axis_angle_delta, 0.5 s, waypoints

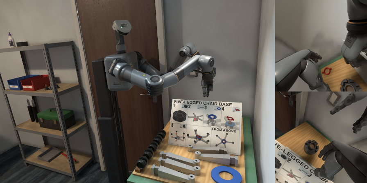R 611 -88 1131, -5 -29 -95, 18 94 -30, 37, tips 17 20 124, 26 73 125, 6 73 125, -13 40 67. L 621 65 1226, 1 -2 -100, -100 3 -1, 96, tips 17 13 122, 29 -106 123, 6 -107 125, -18 -107 121. Base. Camera 538 -1354 1545, -27 92 -28, 96 25 -10

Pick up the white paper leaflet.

right position: -0.9 -3.1 -5.4; rotation: -0.97 0.23 0.03 12.6; gripper: 3.7; thumb: 0.0 0.0 0.0; index: 0.0 0.0 0.0; middle: 0.0 0.0 0.0; ring: 0.0 0.0 0.0
left position: 0.0 0.0 0.0
base: 0.0 0.0 0.0
